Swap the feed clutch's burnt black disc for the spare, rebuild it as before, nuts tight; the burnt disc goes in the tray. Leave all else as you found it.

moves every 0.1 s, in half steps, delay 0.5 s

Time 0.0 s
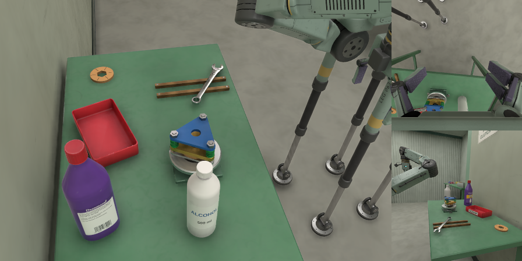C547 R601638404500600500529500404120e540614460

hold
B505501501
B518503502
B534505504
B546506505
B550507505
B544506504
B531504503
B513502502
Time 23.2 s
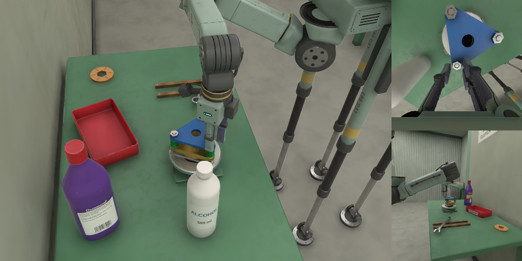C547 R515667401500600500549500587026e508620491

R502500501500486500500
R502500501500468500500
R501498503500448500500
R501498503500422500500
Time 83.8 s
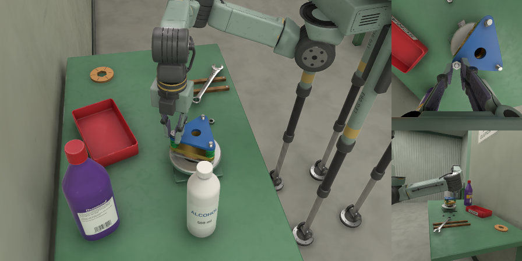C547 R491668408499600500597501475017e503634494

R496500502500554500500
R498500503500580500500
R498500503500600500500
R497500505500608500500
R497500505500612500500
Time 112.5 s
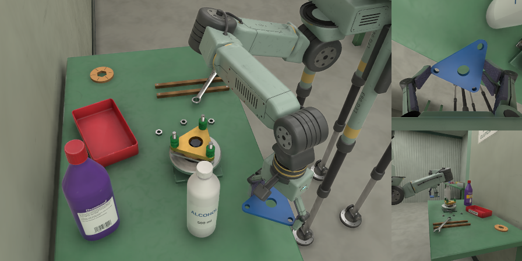C547 R548680360500600501435500576105e514623446

R493532495
R497518501500500500500
R499508502
hold
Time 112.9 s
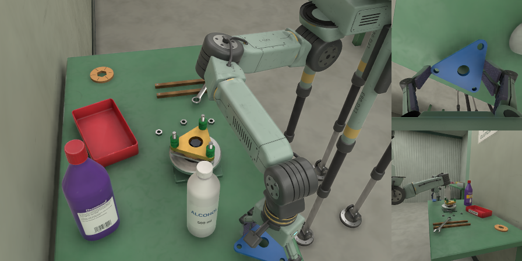C547 R544694346500600500435500576105e518632433

hold
hold
R498502499500500500512
hold
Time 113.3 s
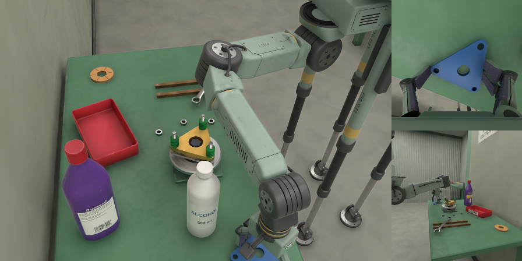C547 R543701344500600500435500576105e517636431

R500500500
R500496500
R500486500
R499474502
R502446508
R504422519
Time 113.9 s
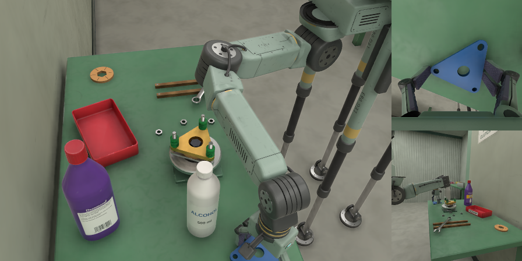C547 R542701344500600500435500576110e517636431

R503410541
R503410560e485460550
R497416575e481458567
R492428586e480462576
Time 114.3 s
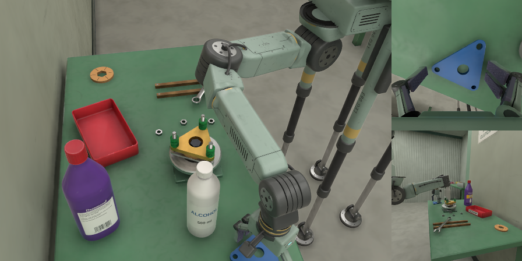C547 R542699345500600500435500576117e517635432

R482438594
R473446600
R462456598
R453464596
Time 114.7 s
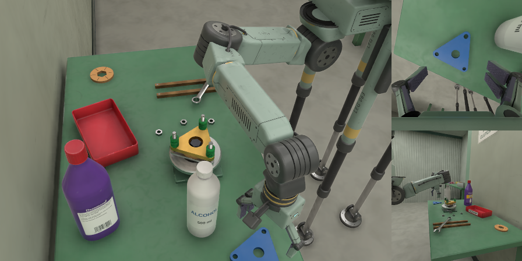C547 R543681352500600499435500576117e516626439

R441472593
R428482591
R422494582
R421506569
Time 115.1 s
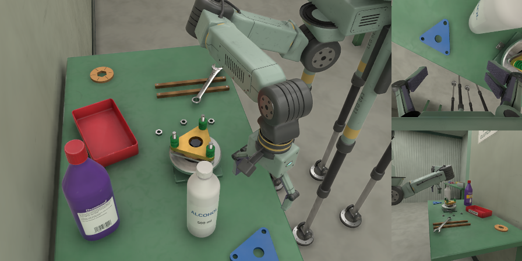C547 R540667371500600499435501576117e512619457

R434518550e489528551
R456524528
R480518511
R495508504
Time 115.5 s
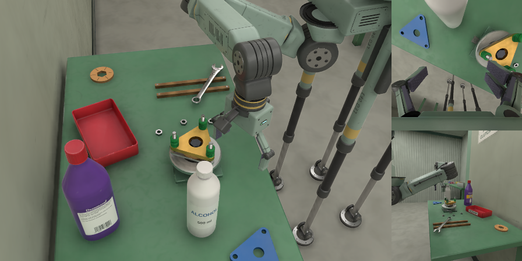C547 R528661391500600499435501576117e508618478

hold
hold
R498510499500500500460
R500522500500500500460
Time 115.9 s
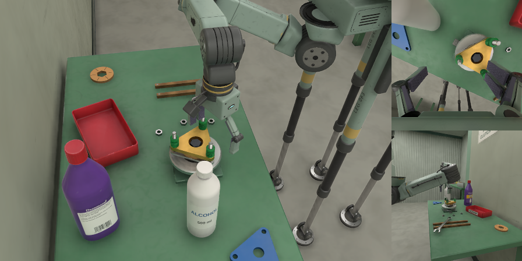C547 R515664401500600499435501576117e506623490

R500532500500500500460
R501534498500500500460
R500532500500500500460
R500528500500500500460
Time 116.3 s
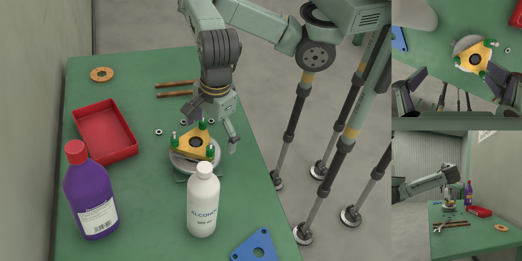C547 R514665402500600500435500576117e506623490

R500520500500500500460
R500512500500500500460
R500506500500500500464
hold
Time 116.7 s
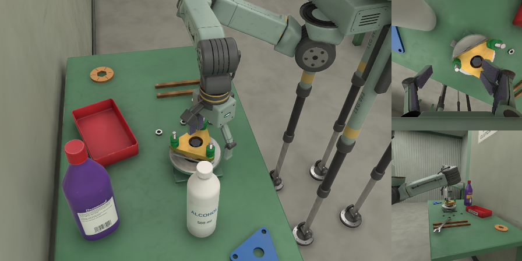C547 R514670402500600500435500576096e505626490

hold
hold
R500500500500500500483
hold
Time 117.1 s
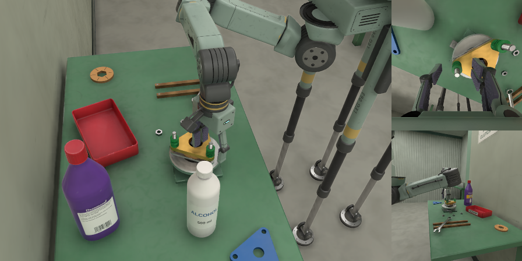C547 R514675402500600500435500576060e505628491

hold
hold
hold
hold
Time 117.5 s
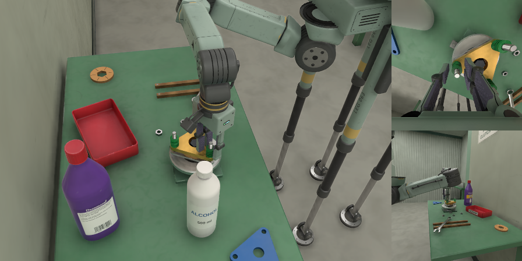C547 R514675402500600500435500576033e505628491

R500496500
R500478500
R500456500
R500438500
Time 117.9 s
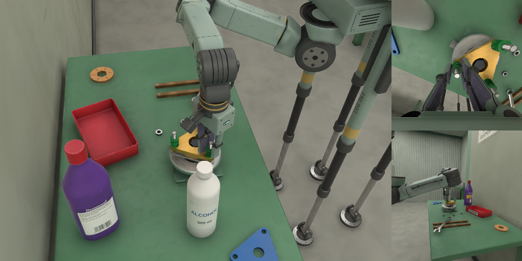C547 R514675402500600500435500576020e505628491

R504436498
R526448494
R551468489
R572500484
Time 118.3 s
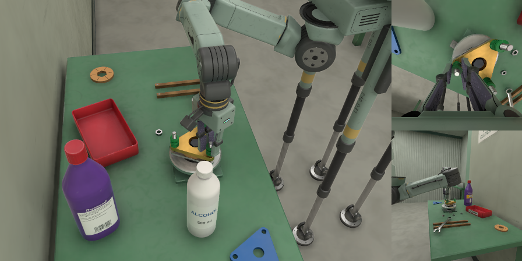C547 R514672402500600500435500576020e505627491

R578532481
R573560482e493514471
R559576485e488526475
R544590489e486534481
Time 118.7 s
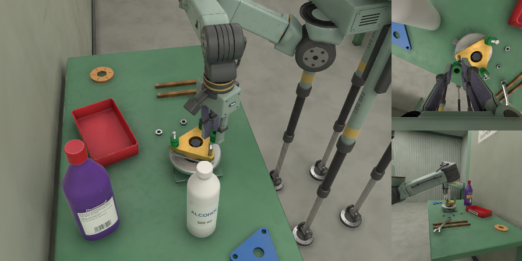C547 R517661401500600500435500576020e507621489

R531596494e486536485
R518590498
R508580498
R503564499
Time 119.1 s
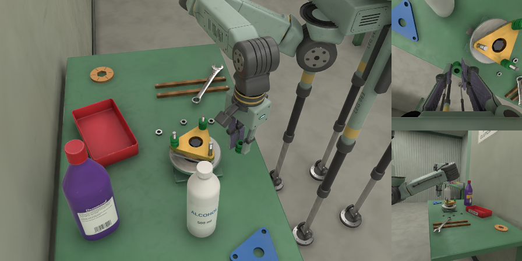C547 R533668397500600500435499576020e507620484

R500544500
R500524500
R500514500
R500506500
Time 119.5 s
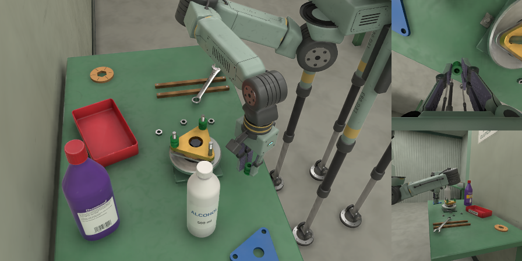C547 R538688396500600500435500576020e505627480

hold
hold
R500500500500500500513
hold
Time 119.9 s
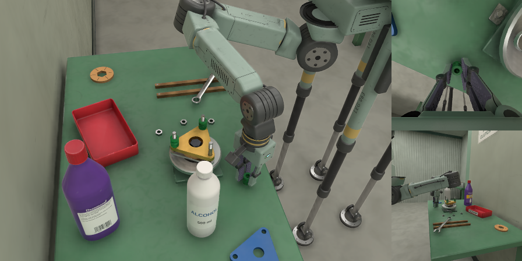C547 R539696396500600500435500576020e503631479

R500498500
R500494500
R500476500
R500456500
R498434503
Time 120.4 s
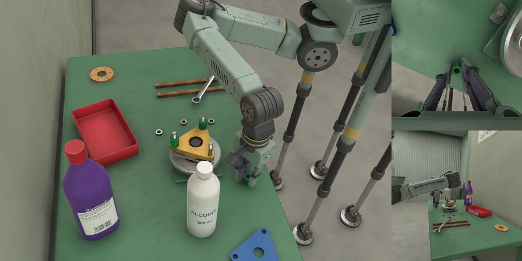C547 R539697396500600500435500576021e503631479

R493422507
R481412516
R473410525e512474532
R461414539e510482546
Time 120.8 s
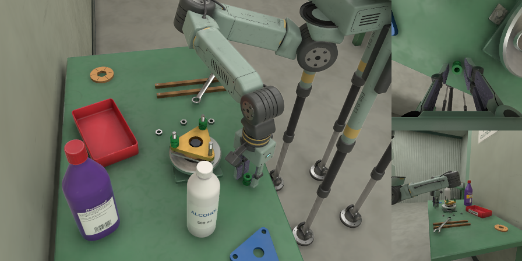C547 R539695396500600500435500576033e503630479

R452428549
R440444559
R433458566
R430476571
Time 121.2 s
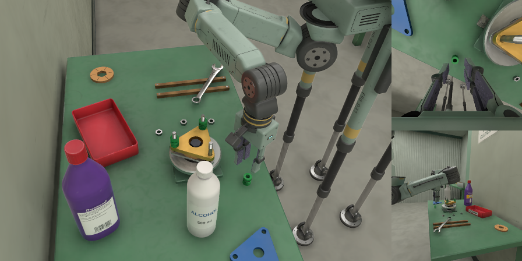C547 R537679398500600500435500576033e506624483

R429492572
R438516562
R450536548
R473548525
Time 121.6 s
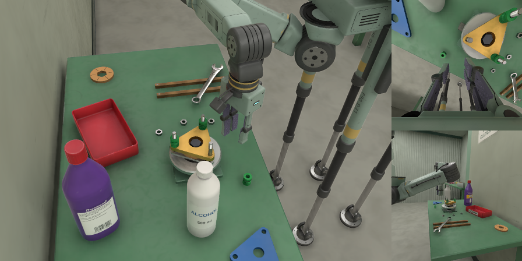C547 R527663407500600499435501576033e508621494

R492550509
R500546500e493526503
R500538500e494522501
R500526500e496516502
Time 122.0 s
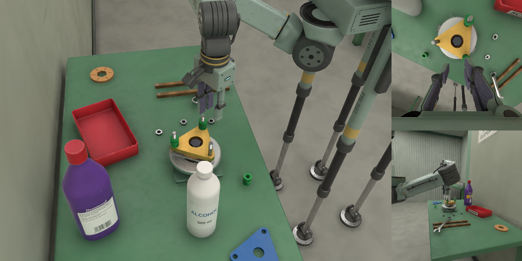C547 R513661422500600499435501576033e510625509

R500516500
hold
hold
hold
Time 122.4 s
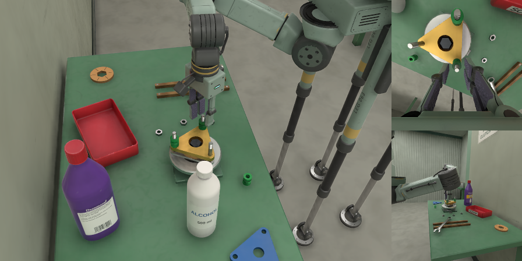C547 R509671425500600500435500576033e509631513

R500500500500500500483
hold
hold
hold
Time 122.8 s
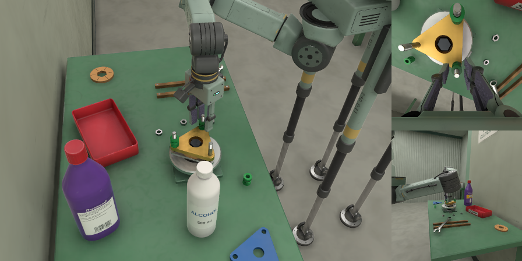C547 R510675425500600500435500576033e509633513

hold
hold
R500488500
R500466500
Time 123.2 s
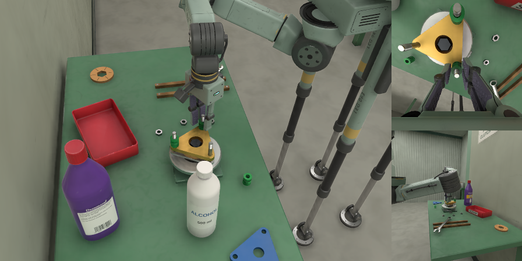C547 R509675425500600500435500576022e509633513

R500446500
R500436500
R492442509
R475460526e520468521
R456486547e528476544
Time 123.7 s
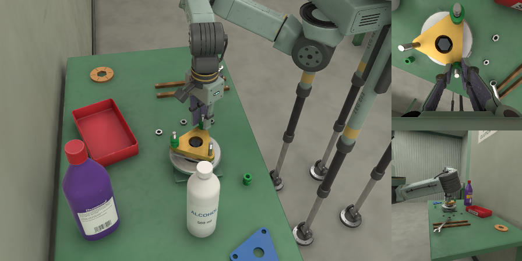C547 R509675425500600500435500576020e509633513

R441510561
R432530567
R435542567e521520551
R438550566e528506551
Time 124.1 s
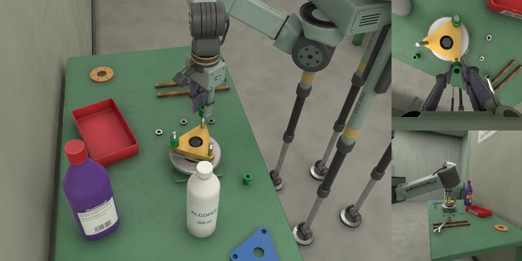C547 R509663426500600500435500576020e510627512

R439556565
R443566558
R451576551
R462580537
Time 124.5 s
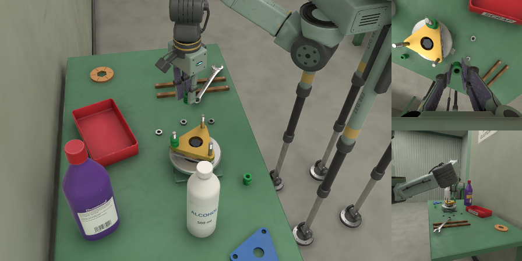C547 R498663437501600499435501576020e515627522

R476578525
R487570513
R497554505
R500534500
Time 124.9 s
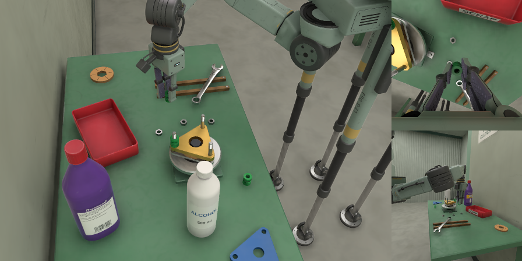C547 R485675450501600500435501576020e519632532

R500518500
R500508500
hold
hold
